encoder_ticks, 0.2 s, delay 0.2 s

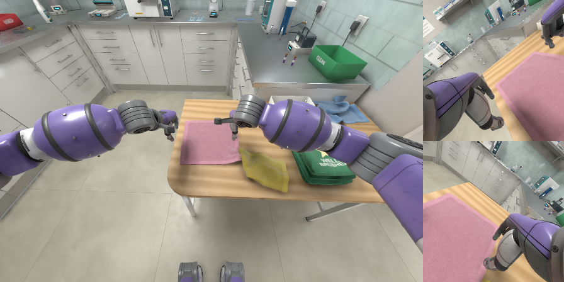R joints 85 35 -75 104 31 -80 68, 552 -91 875, 0 -2 -100, 100 -2 0, 28, tips 15 17 124, 15 77 125, 6 44 74, -10 40 66. L joints 87 51 -79 112 34 -61 61, 543 151 884, 8 -2 -100, -98 16 -8, 29, tips 15 -16 124, 15 -77 125, 6 -44 74, -10 -40 66. Torso joints 434. Base. Head 0 52. Camera 161 0 1310, 62 0 -78, 0 -100 0
3017,2447,1200,3234,2399,1142,2826,28,15,17,124,15,77,125,6,44,74,-10,40,66,3038,2634,1154,3321,2436,1351,2738,29,15,-16,124,15,-77,125,6,-44,74,-10,-40,66,434,0,0,2048,2047,2636

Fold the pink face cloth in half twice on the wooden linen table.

2996,2445,1196,3195,2379,1205,2812,29,15,17,124,15,77,125,6,44,74,-10,40,67,3027,2475,1151,3206,2398,1240,2826,29,15,-16,124,15,-78,125,6,-44,75,-10,-40,66,433,0,0,2048,2047,2636
